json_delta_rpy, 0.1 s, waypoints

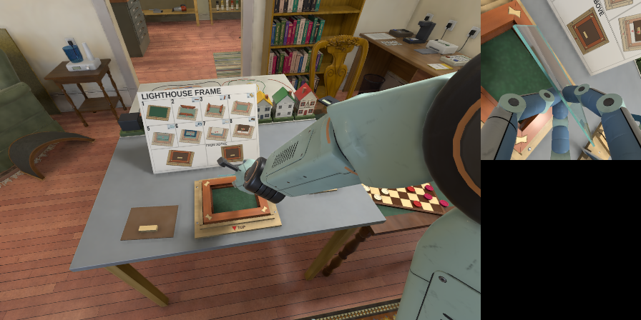R 471 112 149, 68 5 -73, 36 -89 27, 0, tips 0 -7 145, 8 5 146, -5 2 145. Base. Camera 53 197 659, 69 -11 -72, -17 -99 0

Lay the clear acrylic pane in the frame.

{"arm": {"position": {"x": -15.0, "y": 30.4, "z": -11.9}, "rotation": {"roll": 0.0, "pitch": -0.5, "yaw": 0.3}, "grip": 0.07, "thumb": {"thumb_x": 0.0, "thumb_y": 15.1, "thumb_z": -8.9}, "index": {"index_x": -21.0, "index_y": -12.5, "index_z": -15.1}, "middle": {"middle_x": 19.0, "middle_y": -10.1, "middle_z": -14.0}}, "base": {"forward": 0.1, "left": -0.2, "turn_left": 0.0}}
